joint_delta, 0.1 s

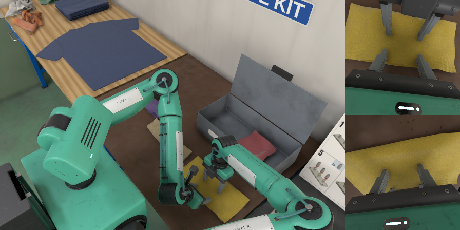R joints 102 31 -111 112 -76 75 -106, 471 -101 17, -18 0 -98, 2 -100 0, 65. L joints 104 -10 -113 121 57 -91 137, 410 -103 20, 67 1 -74, 2 -100 0, 65. Torso joints 510. Base. Camera -7 -480 1012, 43 55 -71, 78 -63 -2

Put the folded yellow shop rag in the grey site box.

R497499499501497498502500 L498499498501498499502500 B500500500
